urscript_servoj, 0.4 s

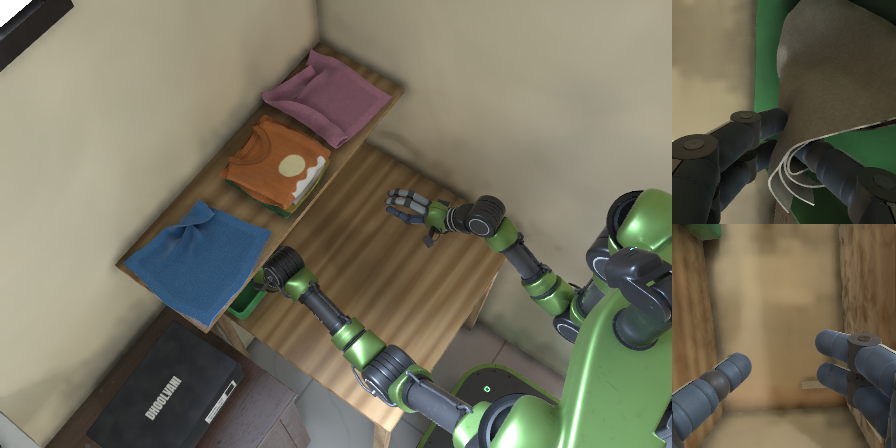R joints 4 -8 134 15 -79 -16, 578 -183 1001, 96 26 -4, 4 0 100, 40, tips 0 -30 145, 12 28 146, -12 28 147. L joints -10 39 61 -8 -81 15, 839 136 873, 86 11 -50, -50 0 -87, 0, tips 0 9 147, 12 -6 148, -12 -7 149. Torso joints 548. Base. Camera 187 497 2493, 29 -34 -90, -81 -58 -4
servoj([0.0701, -0.1480, 2.3340, 0.2553, -1.3834, -0.2741]) # right
rq_move(173) # right
set_thumb([0.000, -0.030, 0.145]) # right
set_index([0.012, 0.028, 0.146]) # right
set_middle([-0.012, 0.028, 0.147]) # right
servoj([-0.1792, 0.6812, 1.0694, -0.1425, -1.4210, 0.2633]) # left
rq_move(255) # left
set_thumb([0.000, 0.009, 0.147]) # left
set_index([0.012, -0.006, 0.148]) # left
set_middle([-0.012, -0.007, 0.149]) # left
set_torso([0.548])
set_base([0.000, 0.000, 0.0000])

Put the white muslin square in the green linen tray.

rq_move(172) # right
set_thumb([0.000, -0.029, 0.145]) # right
servoj([-0.1585, 0.7578, 0.9558, -0.1114, -1.5087, 0.2345]) # left
set_thumb([0.000, -0.006, 0.140]) # left
set_index([0.012, 0.006, 0.143]) # left
set_middle([-0.012, 0.006, 0.143]) # left
